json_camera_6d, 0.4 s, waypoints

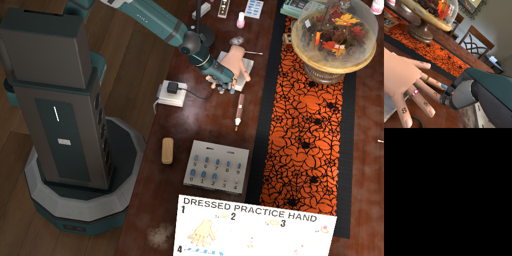R 105 -139 1984, 2 52 85, 92 33 -22, 0, tips 15 39 124, 17 50 125, 7 44 68. Base. Camera 1615, 2 -58 -81
{"arm": {"position": [0.105, -0.139, 1.984], "rotation": [0.395, -0.790, 0.469, 0.918, 0.326, -0.225], "gripper": 0.000, "thumb": [0.015, 0.039, 0.124], "index": [0.017, 0.050, 0.125], "middle": [0.007, 0.044, 0.068]}, "base": [0.000, 0.000, 0.000]}

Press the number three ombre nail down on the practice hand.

{"arm": {"position": [0.103, -0.137, 1.987], "rotation": [0.396, -0.789, 0.469, 0.918, 0.328, -0.225], "gripper": 0.000, "thumb": [0.016, 0.048, 0.122], "index": [0.018, 0.043, 0.123], "middle": [0.007, 0.044, 0.067]}, "base": [0.000, 0.000, -0.001]}
